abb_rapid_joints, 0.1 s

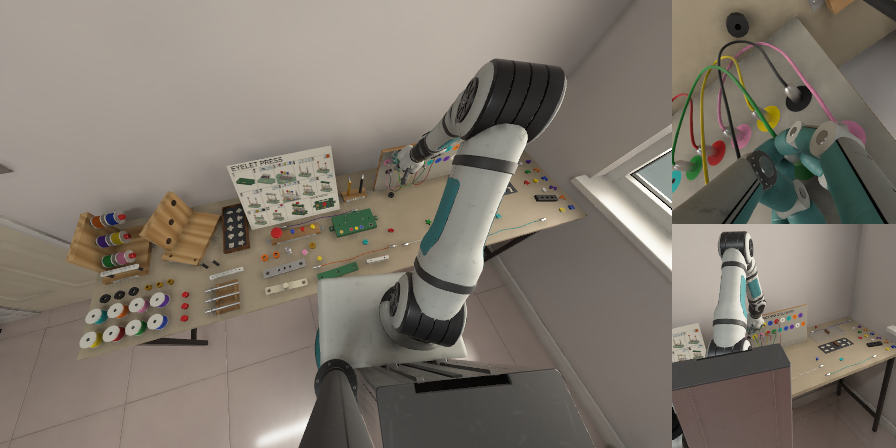R joints 20 35 108 54 18 -80, 658 -145 202, 48 10 -87, 86 16 49, 32, tips 0 28 100, 5 -4 143, 11 20 149, -12 16 147, -6 -3 144. Torso joints 789. Base. Camera 6 180 917, 48 -4 -88, -8 -100 0
MoveAbsJ [19.6,35.1,108.3,54.1,18.1,-79.7], vmax, fine, tool0;
g_MoveTo 31.8;
Set_thumb [0.0,28.1,100.2];
Set_index [4.6,-3.7,142.6];
Set_middle [10.9,20.4,148.6];
Set_ring [-12.5,16.4,146.8];
Set_little [-5.9,-3.3,144.4];
Set_torso [789.1];
Set_base [0.0,0.0,0.0];

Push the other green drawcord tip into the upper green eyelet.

MoveAbsJ [19.8,35.5,108.5,63.4,17.6,-89.0], vmax, fine, tool0;
g_MoveTo 30.9;
Set_thumb [0.0,27.9,100.8];
Set_index [-10.7,2.2,130.9];
Set_middle [8.8,20.1,148.0];
Set_ring [-10.2,17.1,146.5];
Set_little [8.2,2.0,133.9];
